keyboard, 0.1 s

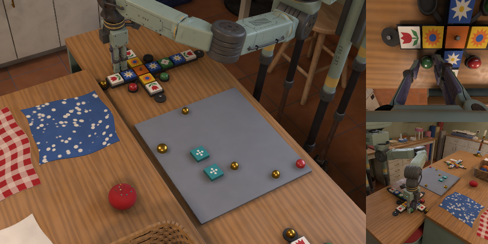R -163 1025 1228, 1 100 0, 50 -1 -86, 34. Camera 1054, 4 73 69, 100 -5 0

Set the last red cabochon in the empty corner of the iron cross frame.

> d1 r10 s1
